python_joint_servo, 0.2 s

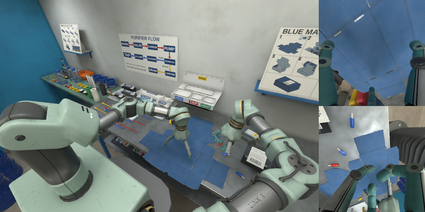R joints 90 35 -91 75 -114 114 47, 546 -215 162, -21 14 -97, -69 68 25, 9, tips 0 0 147, 17 9 108, -17 10 108. L joints 82 11 -94 81 -128 100 40, 524 7 65, 0 0 -100, 100 0 0, 142, tips 0 96 139, 83 -48 140, -83 -48 140. Torso joints 393. Base. Camera 22 -254 784, 63 50 -59, 57 -82 -8
right.servo_j([1.572, 0.609, -1.586, 1.305, -1.988, 1.996, 0.814])
right.gripper.move(0.009)
right.move_thumb(0.000, 0.000, 0.147)
right.move_index(0.017, 0.009, 0.108)
right.move_middle(-0.017, 0.010, 0.108)
left.servo_j([1.426, 0.194, -1.647, 1.417, -2.235, 1.743, 0.700])
left.gripper.move(0.142)
left.move_thumb(0.000, 0.096, 0.139)
left.move_index(0.083, -0.048, 0.140)
left.move_middle(-0.083, -0.048, 0.140)
torso.move(0.393)
base.move(0.000, 0.000, 0.000)

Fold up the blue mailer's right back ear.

right.gripper.move(0.010)
right.move_thumb(0.000, 0.000, 0.146)
right.move_index(0.016, 0.009, 0.108)
left.servo_j([1.384, 0.188, -1.657, 1.398, -2.260, 1.706, 0.722])
